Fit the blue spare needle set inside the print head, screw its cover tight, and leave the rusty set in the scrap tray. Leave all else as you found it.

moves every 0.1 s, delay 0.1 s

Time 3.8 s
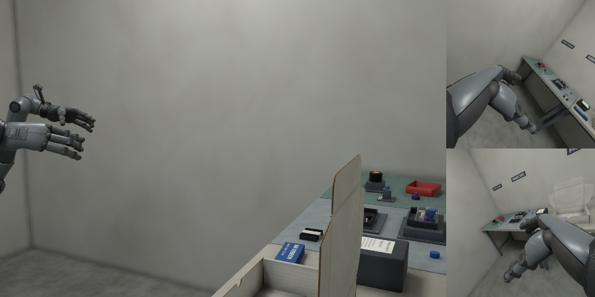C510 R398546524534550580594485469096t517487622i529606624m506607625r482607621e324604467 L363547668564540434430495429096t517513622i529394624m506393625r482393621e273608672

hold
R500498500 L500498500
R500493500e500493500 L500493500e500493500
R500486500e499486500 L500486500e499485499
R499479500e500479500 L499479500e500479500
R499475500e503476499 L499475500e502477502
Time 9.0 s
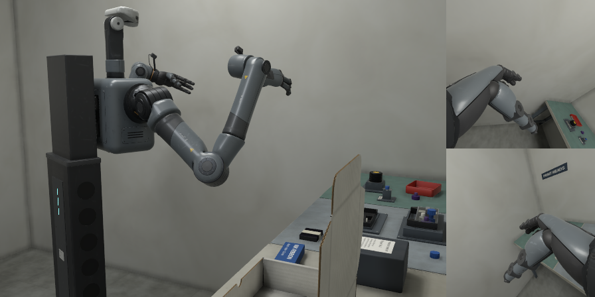C510 R543513652503550587599486505096t517487622i529606624m506607625r482607621e492571570 L458514774583540462460495408096t517513622i529394624m506393625r482393621e371575743

B531501509
B525501507
B519500505
B513500503
B506500502
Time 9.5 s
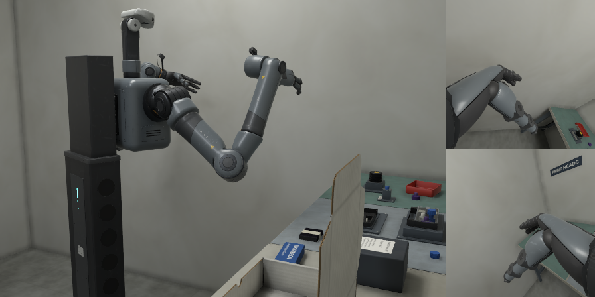C510 R554513666500550587599486508096t517487622i529606624m506607625r482607621e507571584 L465514785584540464463495407096t517513622i529394624m506393625r482393621e380575752

B503500499
R498499498 B506500491
B512500481
B518500469
R504502501 L505502501 B523499459
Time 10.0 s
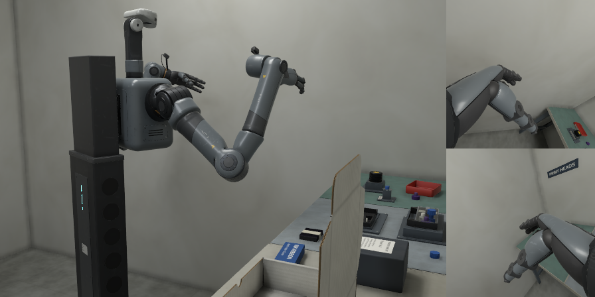C510 R557513663503550587599485505096t517487622i529606624m506607625r482607621e508572584 L472514785583540462460495408096t517513622i529394624m506393625r482393621e385575755

R502501499 B529499450
B534498443
B537498438
R501500500 L502500500 B541497430
B544497426
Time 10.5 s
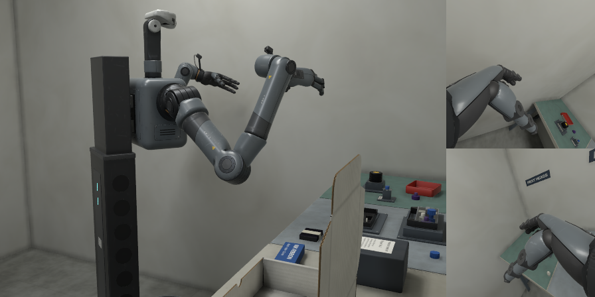C510 R572513644520550584598485485096t517487622i529606624m506607625r482607621e508572577 L513514780574540446443495418096t517513622i529394624m506393625r482393621e419575767

B547496422
R500501498 B549496420
L501500499 B549496418
B549496419
B549496420
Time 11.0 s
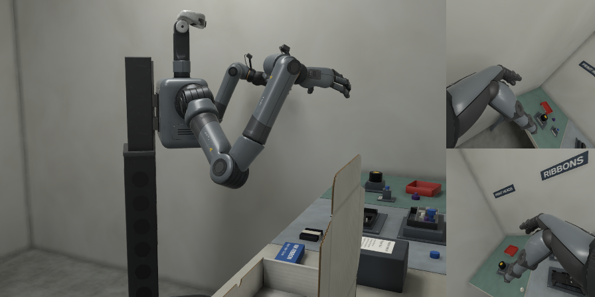C510 R586513610544550574589485457096t517487622i529606624m506607625r482607621e505572565 L571514758554540426421495439096t517513622i529394623m506393625r482393621e476575774

B549496422
B546496426
B544496430
R499499500 B541497436
B537497442
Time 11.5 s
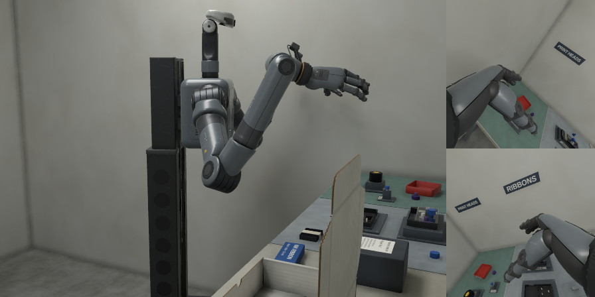C510 R590513574564550559573486433096t517487622i529606623m506607625r482607621e499572555 L618514720531540414407495464096t517513622i529394623m506393625r482393621e532575763

L499500501 B532498450
B528498457
B522498466
R499499501 B517498473
R499499502 B512499482
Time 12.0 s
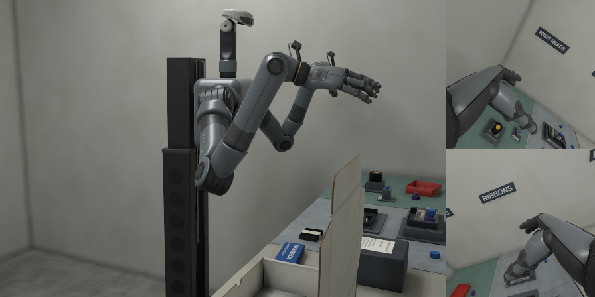C510 R588513553573550547560486421096t517487622i529606623m506607625r482607621e494572549 L641515692515540410402495481096t517513622i529394623m506393625r482393621e566575747

R500499502 L498499502 B506499491
hold
hold
hold
hold
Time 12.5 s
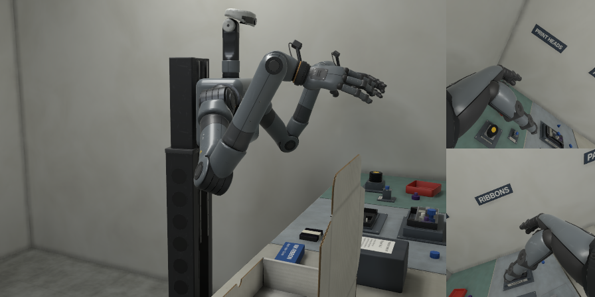C510 R587513551574550545558485420096t517487622i529606623m506607625r482607621e494571548 L643514689513540409402495483096t517513622i529394623m506393625r482393621e572575744

hold
hold
L500500501
hold
hold
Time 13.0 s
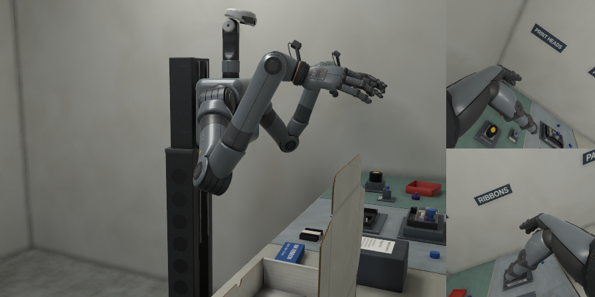C510 R587513550574550545558485420096t517487622i529606623m506607625r482607621e494571548 L643514688513540409402495483096t517513622i529394623m506393625r482393621e572575744

B500500500
hold
Lr501511502
Lr504542495
Lr505563468
Lr504553450
Lr501526455
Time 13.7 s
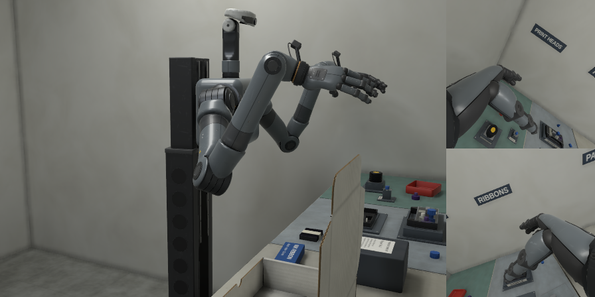C510 R587513550574550545558485420096t517487622i529606623m506607625r482607621e493571548 L643514688513540409402495483096t517513622i529394623m506393625r486435615e572575744

hold
Lr500501493
Lr500499495
L500503500502502499500t500495501i500504501m500505500r500499496
L501507499505504498500
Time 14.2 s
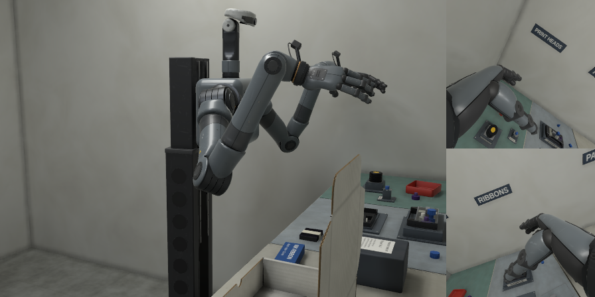C510 R587513550574550545558485420096t517487622i529606623m506607625r482607621e494571548 L643514688513540409402495483096t517513622i529394623m506393625r487461570e572575744

L502512498509506497500t500494502i500504501m500505500
L503517497512509496500t500495502i500503501m500501501
L504520497514511495500t500489503i500506502m500504501r500500498
L503521497515511495500t500501500i500501500m500501500r500501500
L503521497514510495500t500494501i500504501m500505500r500500499
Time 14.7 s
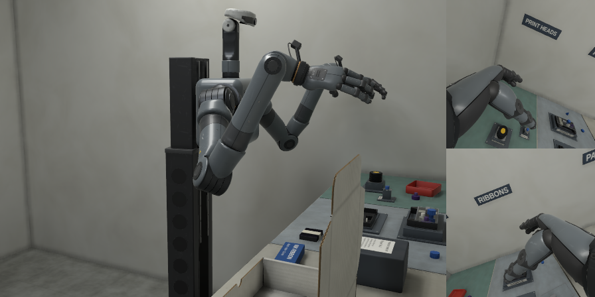C510 R587513550574550545558485420096t517487622i529606623m506607625r482607621e494571548 L644522687504556417400503497089t517504624i528400625m506399625r487460566e571574747

L503520497514510495500t500487502i500507501m500508500r500500497
L503520496514511495500t500501500i500499500m500500499r500499500
L503520496514511495500t500507498i500496498m500497499r500500502
L503520496514510495500
L502520496514510495500i500498499r500500501
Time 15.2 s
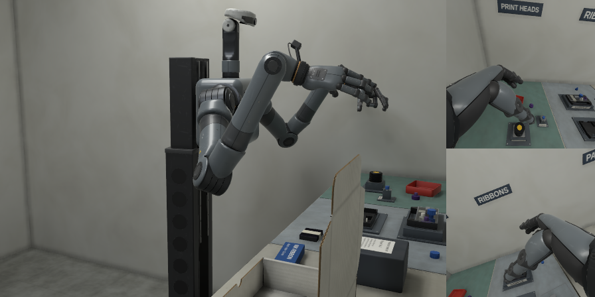C510 R587513550574550545558485420096t517487622i529606623m506607625r482607621e494571548 L646534686495576435402510519082t517501625i528403626m506402625r487460566e572570750

L502520496514510495500i500499500
L502520496514510495500
L503521496515511495500
L503523496515511495500
L502524495514510495500
